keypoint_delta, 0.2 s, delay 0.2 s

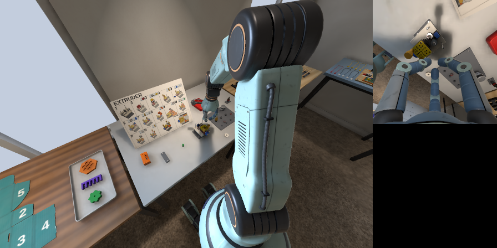R 127 554 495, 1 100 -1, 56 0 83, 17, tips 0 -17 147, 14 8 146, -14 8 147. Base. Head -36 51. Camera 1463, 0 78 63, 100 0 0

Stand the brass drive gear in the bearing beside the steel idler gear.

R578525567492500502505499503t500500499i501500500m499500500 B500500500 E501500
